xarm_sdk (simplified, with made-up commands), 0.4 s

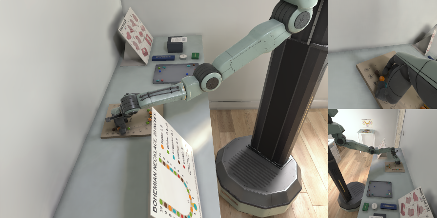R 756 -386 12, 13 -3 -99, -20 -98 0, 13, tips 22 33 129, 23 78 130, 8 52 86, -13 49 77. Base. Camera 1071 451 859, -44 -62 -65, -77 63 -8
arm.set_servo_cartesian([756.1, -386.3, 12.5, 179.9, -7.8, -11.7])
arm.set_gripper_position(93)
arm.move_thumb(21.8, 33.4, 128.6)
arm.move_index(23.3, 77.8, 130.4)
arm.move_middle(8.3, 52.4, 85.7)
arm.move_ring(-13.2, 48.6, 76.6)
base.move(0.0, 0.0, 0.0)

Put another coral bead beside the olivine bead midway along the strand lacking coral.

arm.set_servo_cartesian([749.4, -387.3, 37.0, 179.9, -7.8, -11.7])
arm.set_gripper_position(81)
arm.move_thumb(21.8, 34.4, 128.6)
arm.move_index(23.3, 76.4, 130.4)
arm.move_middle(8.3, 52.3, 89.5)
arm.move_ring(-13.2, 48.8, 79.7)
base.move(0.3, 0.1, 0.0)
